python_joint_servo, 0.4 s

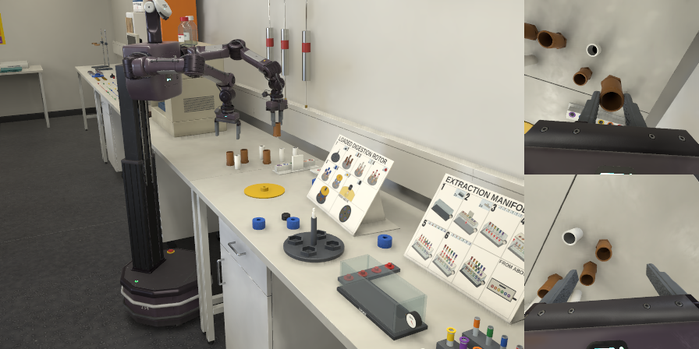R joints 94 1 -111 90 -67 7 94, 397 69 157, -6 4 -100, -99 8 7, 110. L joints 99 24 -120 61 -70 19 98, 612 223 197, 0 0 -100, 51 86 0, 36. Torso joints 931. Base. Camera 1477 -2276 810, -34 88 -32, 94 35 -2
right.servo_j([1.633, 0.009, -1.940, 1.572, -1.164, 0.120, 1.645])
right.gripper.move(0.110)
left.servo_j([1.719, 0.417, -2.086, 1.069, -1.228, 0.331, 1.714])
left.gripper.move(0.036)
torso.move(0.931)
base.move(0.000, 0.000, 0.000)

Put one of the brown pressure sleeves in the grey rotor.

right.servo_j([1.667, -0.024, -1.977, 1.566, -1.159, 0.095, 1.671])
left.servo_j([1.724, 0.417, -2.086, 1.071, -1.232, 0.333, 1.714])
left.gripper.move(0.000)
torso.move(0.929)
